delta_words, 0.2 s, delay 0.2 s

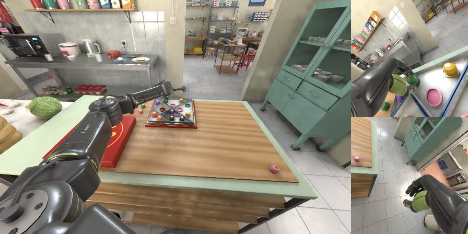R 519 244 -50, 0 100 0, 67 0 74, 15, tips 15 32 125, 21 62 125, 4 62 125, -12 62 122, -27 64 109. L -67 415 725, -8 94 34, 18 35 -92, 23, tips 15 -27 124, 24 -65 126, 7 -66 125, -10 -41 62, -22 -40 56. Base. Head 27 39. Camera 473, 0 62 78, 100 0 0

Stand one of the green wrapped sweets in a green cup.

R right 0 close 1i500501500m500499501 L left 1 down 8 away 1 open 2t500502500i500498500m500498500r500500500l500500500 B500500500 E500500
